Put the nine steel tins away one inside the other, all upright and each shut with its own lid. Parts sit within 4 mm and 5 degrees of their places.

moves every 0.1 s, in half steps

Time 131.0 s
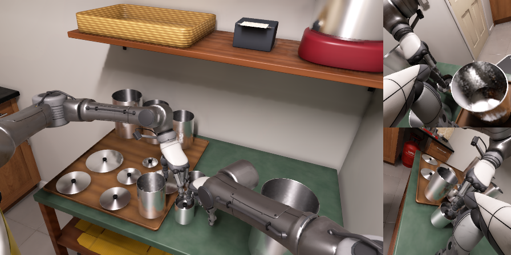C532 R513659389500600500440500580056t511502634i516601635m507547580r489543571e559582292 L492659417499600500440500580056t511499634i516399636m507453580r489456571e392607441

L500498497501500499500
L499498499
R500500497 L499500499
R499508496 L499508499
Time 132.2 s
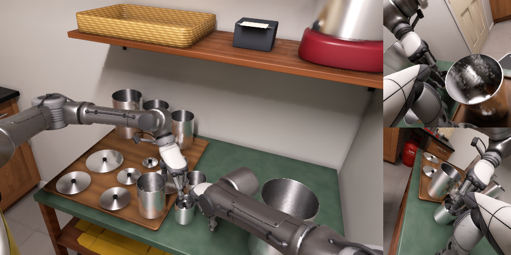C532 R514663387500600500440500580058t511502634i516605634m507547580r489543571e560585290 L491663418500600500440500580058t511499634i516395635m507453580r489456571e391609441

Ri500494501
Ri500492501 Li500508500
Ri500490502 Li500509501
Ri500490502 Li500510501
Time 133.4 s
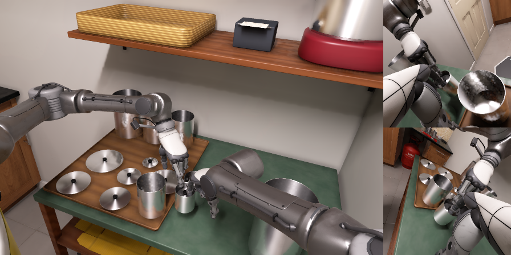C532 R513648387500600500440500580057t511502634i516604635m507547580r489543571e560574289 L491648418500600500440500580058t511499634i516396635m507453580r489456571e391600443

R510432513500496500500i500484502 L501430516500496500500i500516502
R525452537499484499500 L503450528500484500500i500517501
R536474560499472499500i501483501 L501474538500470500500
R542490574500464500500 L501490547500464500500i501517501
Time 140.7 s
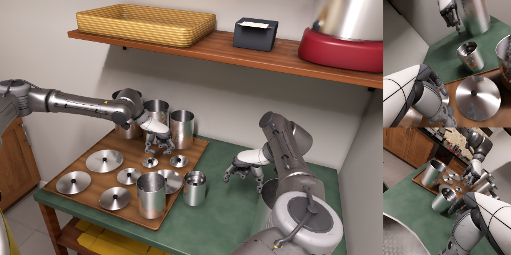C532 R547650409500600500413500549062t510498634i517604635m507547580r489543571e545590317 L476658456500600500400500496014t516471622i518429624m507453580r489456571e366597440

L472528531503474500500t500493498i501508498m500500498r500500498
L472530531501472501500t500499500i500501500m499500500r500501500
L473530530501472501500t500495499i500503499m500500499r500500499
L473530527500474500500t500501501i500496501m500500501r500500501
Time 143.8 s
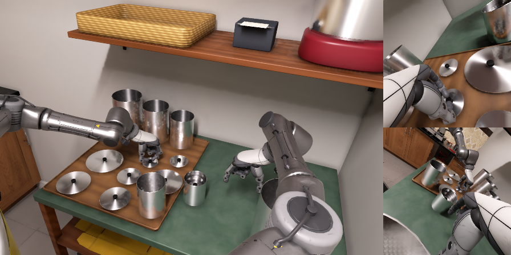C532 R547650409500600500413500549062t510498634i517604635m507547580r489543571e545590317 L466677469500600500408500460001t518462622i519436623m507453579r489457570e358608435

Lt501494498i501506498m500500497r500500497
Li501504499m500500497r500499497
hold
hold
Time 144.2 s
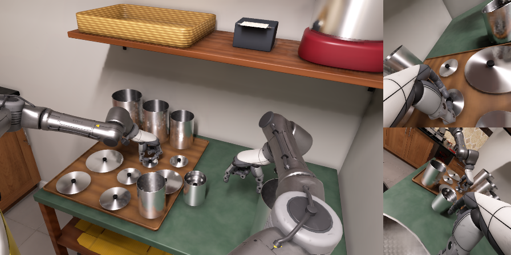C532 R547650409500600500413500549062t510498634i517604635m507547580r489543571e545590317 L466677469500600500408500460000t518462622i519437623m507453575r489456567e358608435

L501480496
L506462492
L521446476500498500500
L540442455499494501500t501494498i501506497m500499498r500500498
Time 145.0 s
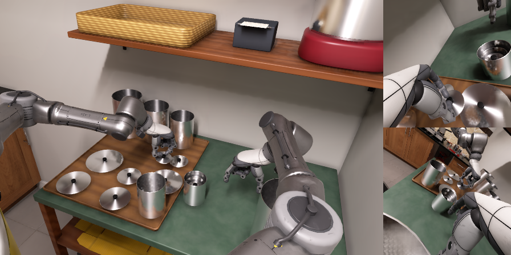C532 R547650409500600500413500549062t510498634i517604635m507547580r489543571e545589317 L483657453500600500411500454000t518461622i519437624m507453571r489455563e368606439

L577460421500492500500t501490497i502510495m500499498r500499498
L578470420500494500500t501489496i502511494m500499498r500499499
L580480419500494500500t501488496i502512494
L578488423501494501500t501488496r500499499
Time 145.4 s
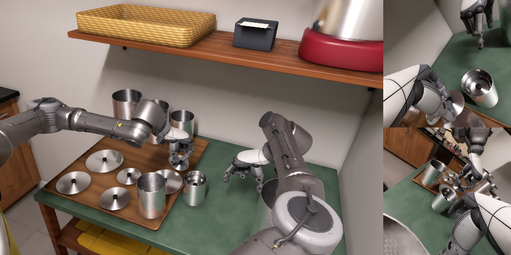C532 R547650410500600500413500549062t510498634i517604635m507547580r489543571e545590317 L499652437500600500414500449000t518460623i519437624m507452568r489454561e387612440

L567494431501494501500t501488496
L556498442500494500500t501488495i503513494e578518491
L538500459t501488495m500500499e554510492
L524500473501498499500t501490495i502512494
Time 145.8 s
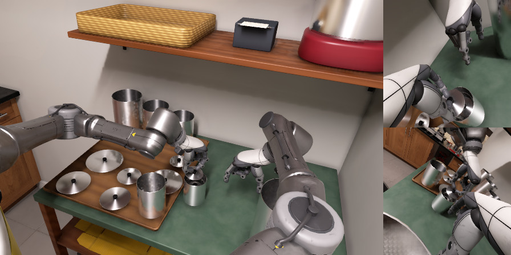C532 R547650410500600500413500549062t510498634i517604635m507547580r489543571e545590317 L509651427499600500416499446000t518460623i520437624m507452568r489453560e402616438

L510498485t501491496i501510495
L503498492t501491496i501510495
Lt501491497
Lt500491497
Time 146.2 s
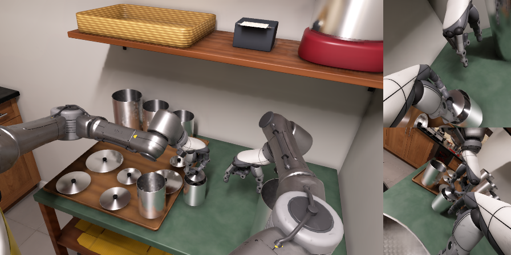C532 R547650410500600500413500549062t510498634i517604635m507547580r489543571e545589317 L510651425500600500416500446000t518460623i519437624m507452567r489453560e404616438

L499500499499500499500
L499506496497500494500
L497514494496500490500
L497522494497500491500
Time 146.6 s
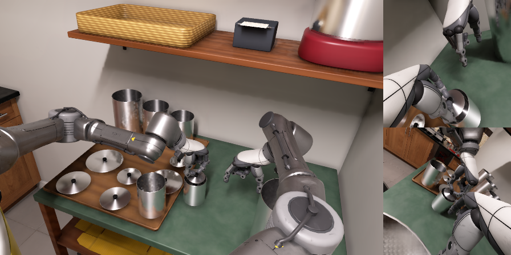C532 R547650409500600500413500549062t510498634i517604635m507547580r489543571e545589317 L510654425504600498416502446000t518460623i519437624m507452567r489453560e402618437

L497528497
L500524497499500499500
L500518497
L500512497
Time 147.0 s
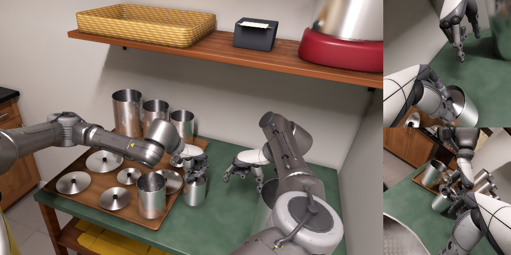C532 R547650410500600500413500549062t510498634i517604635m507547580r489543571e545589317 L510659425505600497416503446000t518460623i519437624m507452567r489453560e401622436

L500508497
hold
hold
hold
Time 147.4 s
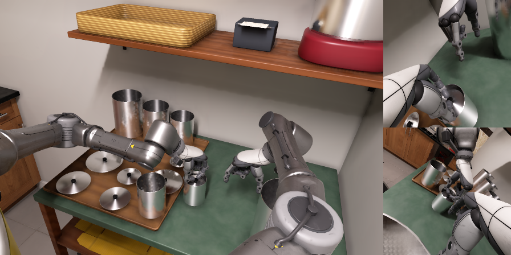C532 R547650409500600500413500549062t510498634i517604635m507547580r489543571e545589317 L510660425505600497416503446000t518460623i519437624m507452567r489453560e400623436

L500500497t500495498i500505498
Lt500499500i500499500
Lt500501500
hold
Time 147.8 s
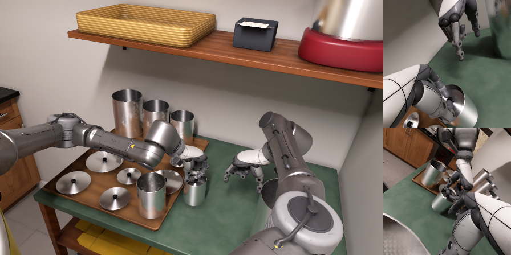C532 R547650409500600500413500549062t510498634i517604635m507547580r489543571e545589317 L510660425505600497416503446000t518461623i519436624m507452567r489453560e401623436

Lt500502500i500498500
Lt500503500
Lt499506500i499496500
Lt499506500
Lt499505500i500498500
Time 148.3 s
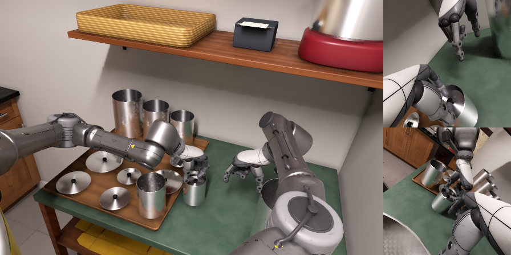C532 R547650409500600500413500549062t510498634i517604635m507547580r489543571e545589317 L510660425505600497416503446007t517465622i518432624m507452567r489453560e401623436

Lt499504500
hold
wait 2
L497490497t500502501
L497478497t500499500i500503499m500501512r500503511
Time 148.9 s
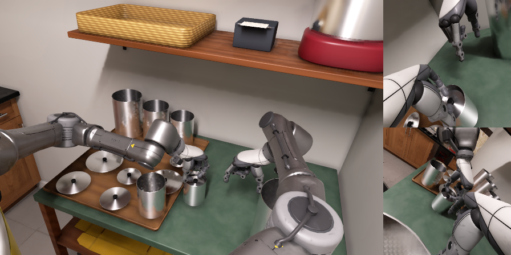C532 R547650410500600500413500549062t510498634i517604635m507547580r489543571e545589317 L510659425505600497416502446009t517468623i519432624m507452568r489453561e401622436

L500466497t500495498i500506497m500501510r500503508
L500464497t500498500i499501500m500501508r500502508
L500470497m500500502
L500480497m499500502
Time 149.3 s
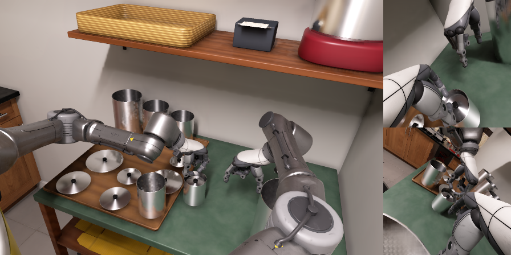C532 R547650409500600500413500549062t510498634i517604635m507547580r489543571e545589317 L510653425505600497416503446005t517465622i518434624m507453578r489457571e401619437

L500488497i500499500m499500502r500500501
hold
hold
hold
R496498496t501504500i500497500 L496498499500504500500t499503500i499497500
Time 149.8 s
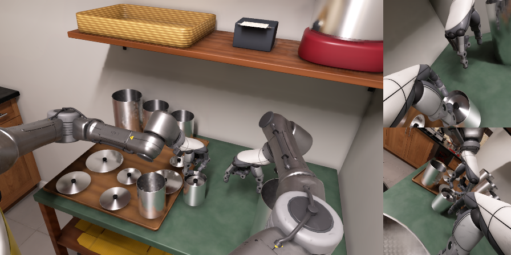C532 R547650410500600500413500549062t510498634i517604635m507547580r489543571e545589317 L510652425505600497416503446006t517466623i518433624m506453580r489457571e401619437

R493498499t500509501i500492501m500500499r500500499 L494498500501510501500t499506500i499494500
R489498500t500501500i499499500m500501500r499500500 L491498503501516501500t499509500i499491500
R486498500t500503500i500498500m500501500r499500500 L487498504501522501500t498511500i498490500
R484500498t500498499i500501499m500500501r500500501 L484500504500526500500t498511501i499489501
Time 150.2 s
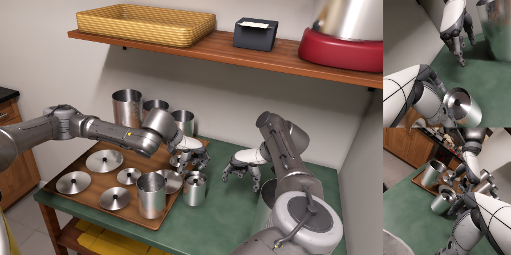C532 R545650410500600500413500549054t511503634i516600636m507548580r489543571e545590318 L508652426504600498409502458023t515477623i517422624m506453580r489457571e398617438

R482502498t500499500 L483498506501530499500t498511504i499489504e472478508
R479502501 L484498507501530499500t497514508i500491507e473474510
R477502503i500501500e491500511 L484498507501530501500t497512509i500493508
R475500503m500500499e493496507 L483500506501530501500t497511506i500493506
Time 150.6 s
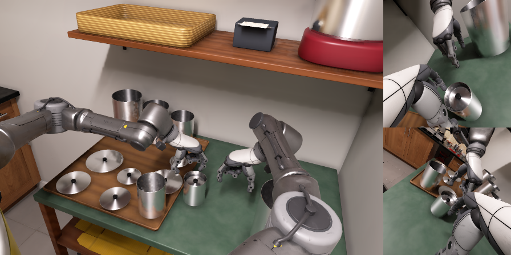C532 R541651411500600500413500549056t510501634i516601635m507547581r489543572e545590318 L505652428503600498402502478045t512493632i516409633m506453580r489457571e392612440

R472500503 L483498506501530501500t498508503i500489504
R473502501 L483500506500530500500t499504501
R475502503 L483498506500530500500t500501500
R475502503 L483500506501532501500t500501500
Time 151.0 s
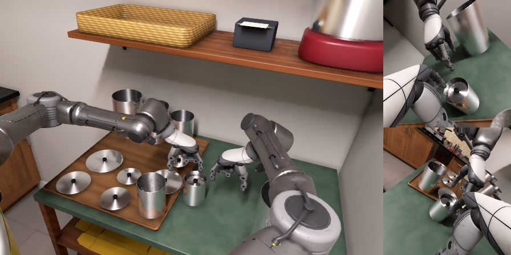C532 R535652413500600500413500549057t510501634i516601635m507547580r489543572e545589318 L501653430502600498400502500055t511498634i516399635m506453580r489457571e387607441

R475500503 L483498506501532501500
R479500501 L484498504501530501500
R482500501 L483498506501530501500
R482500501 L483500506501530501500
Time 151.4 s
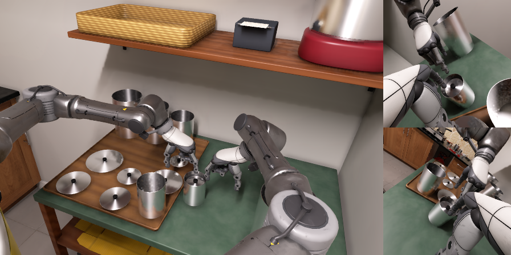C532 R531652414500600500413500549057t511501634i516601635m507547580r489543572e544590318 L498653431501600499403501523056t510499634i516399635m506453580r489457571e385602442

R483500500 L483498506501530501500
R486500500 L486498506501528501500
R489500500 L487498504500526503500
R490500499 L490498501500520503500
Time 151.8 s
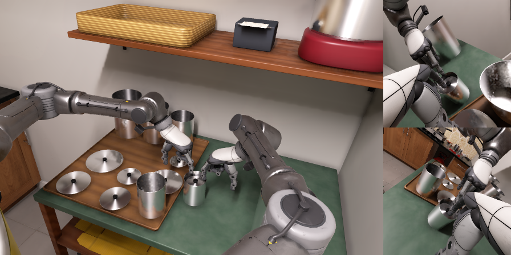C532 R528653415500600500413500549057t511501634i516601635m507547580r489543572e544590319 L495653433500600500409500542056t510499634i516399635m506453580r489457571e385600442

R493500499 L492498500500516500500
R494498497 L493498501500512500500
R494498497 L494498500501508501500
L497498497501504501500
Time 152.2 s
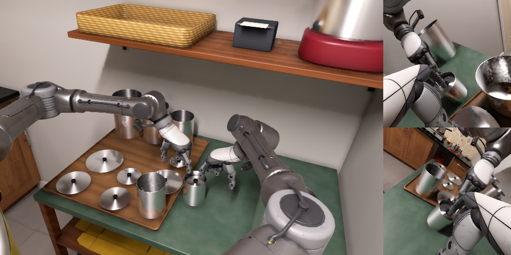C532 R527653415500600500413500549057t511501634i516601635m507547580r489543572e544590319 L494653434500600500413500549056t510499634i516399635m506453580r489457571e385600443

hold
hold
R499508496500502500500 L499508499
R499516496 L500518500
R499520496 L500522500
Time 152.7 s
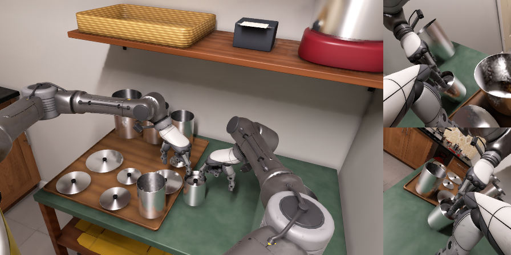C532 R527655415500600500413500549057t511501634i516601635m507547580r489543572e544592319 L494655434500600500413500549056t510499634i516399635m506453580r489457571e386601442

R501516496 L499516499
R506510492 L494508500
R510502490e497498503 L490502501
R513498487 L487498504i500501500
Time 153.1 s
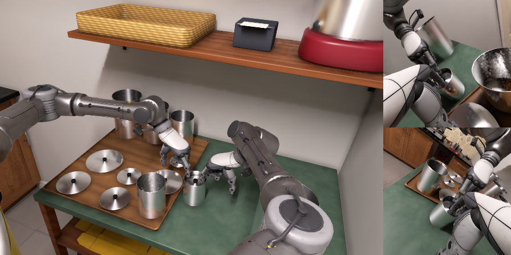C532 R528658414500600500413500549058t511501634i516603635m507547580r489543572e544593319 L493658434500600500413500549057t510499634i516397635m506453580r489457571e385602442

R513496487 L486498506500500500500
R510498490i500495501 L489498503i500506501
Ri500491502 Li500509502
Ri500488502 Li500512502
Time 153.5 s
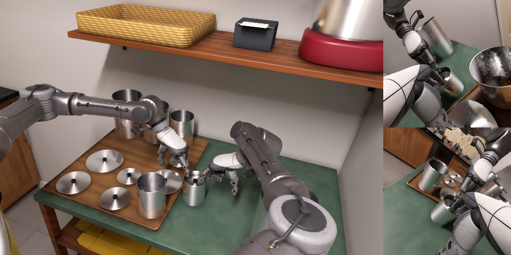C532 R529658413500600500413500549061t510501634i516609634m507547580r489543572e545592318 L491658435500600500413500549060t510499634i516391634m506453580r489457571e383601442

Ri500486503 Li500514502
Ri500484503 Li501516502
R503496494i500483503 L497496500i501517502
R503488494i500481502 L497488500i501518502
R504476496i501480502 L496476499i500518502
R504456496i501479502 L496456499i500519502
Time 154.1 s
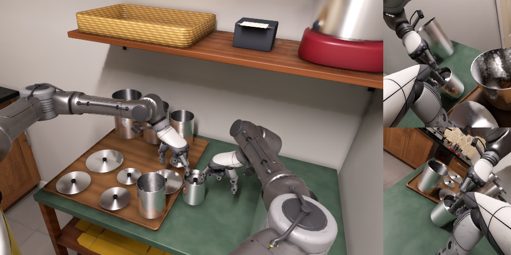C532 R529656414500600500413500549060t510501634i516606634m507547580r489543572e545591318 L492656435500600500413500549059t510499634i516393634m506453580r489457571e383601442

R504438493i501479502 L496440499i501520502
R504426493i501479502 L496428499i501521502e501462504
R506422494i501478501 L497422500i501522502
R504420496i501478501 L497420500i501523502
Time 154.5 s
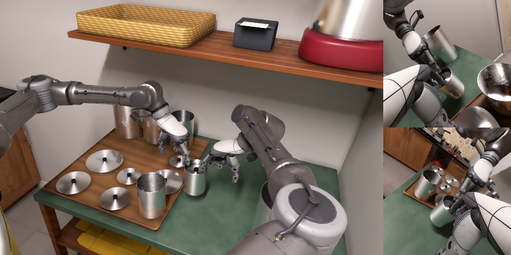C532 R529642414500600500413500549059t510501634i516604635m507547580r489543572e546584317 L492643435500600500413500549059t510499634i516395634m506453580r489457571e384593443

R503422494i501478501e496460507 L496422499i501524502
R497424491i501478501e496454504 L489424497
R489428486500502500500 L480430494500502500500i501523501
R462450473500506500500i500477501 L456450487500506500500i501523501
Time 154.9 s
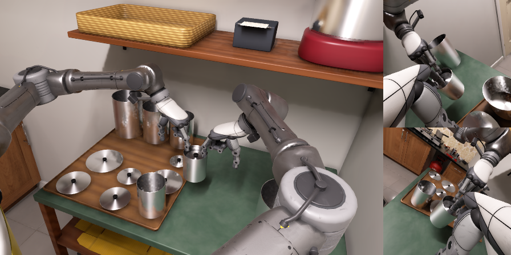C532 R527628413500600500413500549058t510501634i517603635m507547580r489543572e546575316 L491628434500600500413500549057t510499634i516398635m506453580r489457571e383587443

R438470460500512500500 L436470481500510500500
R424488451500514500500i501477501 L421488477500512503500i501523500
R420494450500514500500e519472465 L418494477500514503500
R418498451500516500500 L418498477499516501500
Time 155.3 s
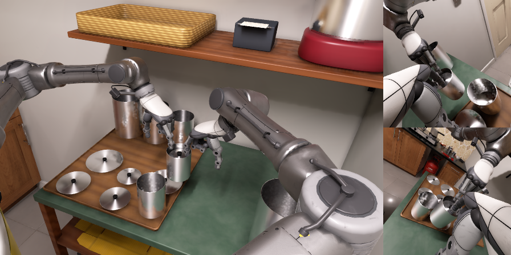C532 R511625406500600500418500557058t510501634i516603635m507547580r489543572e550569308 L477624430500600500417500557057t510499634i517399635m506453580r489457571e371583441

R420496453500516500500i501476501 L421498477499514501500e436470481
R427498454499514501500i501475501 L427498480500512503500e445470481
R437498459500510503500i501475500 L436496481500512503500i500523500
R455498469500508503500 L452498486
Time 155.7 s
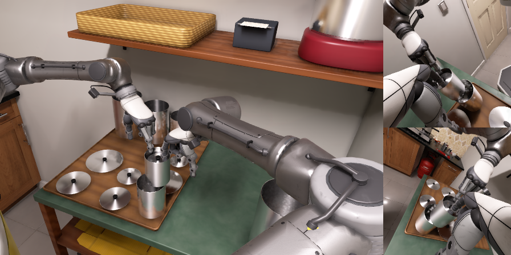C532 R494624398500600500423500564058t510501634i516603635m507547580r489543572e551562305 L463624425500600500423500564057t510499634i516399635m506453580r489457571e359577438

R475498477i501474500 L468498493499506501500
R490498484500504500500 L482498498
hold
Ri502474500 Li502524501
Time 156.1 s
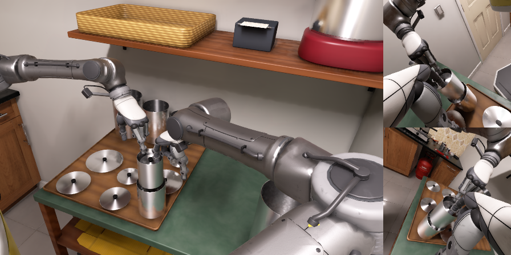C532 R490624396500600500425500566057t510501634i516602635m507547580r489543572e551560304 L460625424500600499425501566057t510499634i515398635m506453580r489457571e356575436

hold
hold
R504508493i501474500 L493506501
R504520493 L493518501i501526501
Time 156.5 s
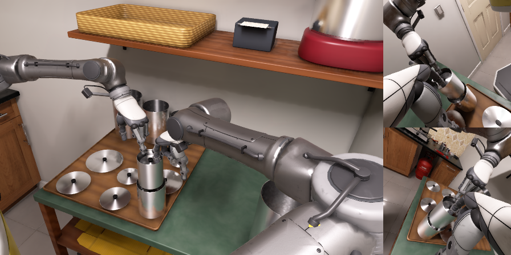C532 R490625396500600500425500566057t510501634i516601635m507547580r489543572e551560304 L459625424500600499425501566057t510499634i516398635m506453580r489457571e356576436

R504534493 L493532501i501526500
R506542492e501522507 L494542503
R506548492e501524507 L494548503i501526500
R506550492i501473500e503528506 L494548503
